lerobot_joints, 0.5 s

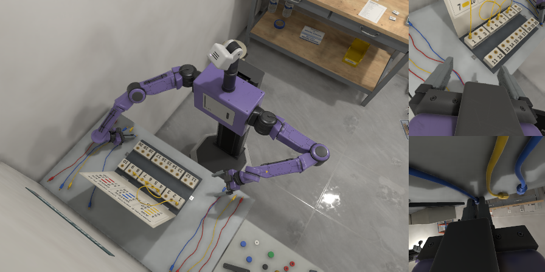R joints 94 35 24 45 29 -130 62, 448 -400 870, -68 39 -62, -50 -86 0, 11. L joints 103 97 77 138 -72 -45 1, 444 215 1055, 53 -59 -61, -75 -66 -1, 94. Torso joints 774. Base. Camera 829 405 2477, -36 -25 -90, -59 81 1
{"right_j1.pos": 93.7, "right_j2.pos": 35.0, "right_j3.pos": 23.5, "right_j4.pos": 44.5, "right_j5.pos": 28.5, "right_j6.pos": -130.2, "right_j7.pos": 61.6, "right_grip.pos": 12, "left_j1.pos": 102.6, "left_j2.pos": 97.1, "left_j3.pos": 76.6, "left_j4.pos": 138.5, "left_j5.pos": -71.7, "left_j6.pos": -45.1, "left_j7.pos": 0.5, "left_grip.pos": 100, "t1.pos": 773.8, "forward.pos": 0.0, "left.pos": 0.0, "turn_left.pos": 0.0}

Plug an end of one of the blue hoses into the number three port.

{"right_j1.pos": 132.5, "right_j2.pos": 47.4, "right_j3.pos": 17.0, "right_j4.pos": 78.5, "right_j5.pos": 12.4, "right_j6.pos": -117.5, "right_j7.pos": 69.5, "right_grip.pos": 0, "left_j1.pos": 102.7, "left_j2.pos": 97.0, "left_j3.pos": 76.6, "left_j4.pos": 138.4, "left_j5.pos": -71.6, "left_j6.pos": -45.2, "left_j7.pos": 0.6, "left_grip.pos": 100, "t1.pos": 773.6, "forward.pos": 0.0, "left.pos": 0.0, "turn_left.pos": 0.0}
